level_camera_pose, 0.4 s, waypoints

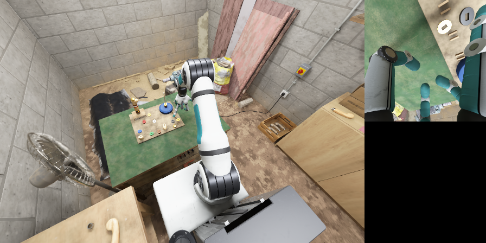R 8 804 723, 5 100 6, -56 -2 83, 40, tips 0 -28 132, 109 -35 133, 16 22 133, -17 23 133, -113 -36 129. Base. Camera 895, 0 81 59, 100 0 0
R502701431505600506444498583040t500500500i500500500m500500500r500500500l500500500 B500500500

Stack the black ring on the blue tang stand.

R502718431507600506456497590040t500501500i506497495
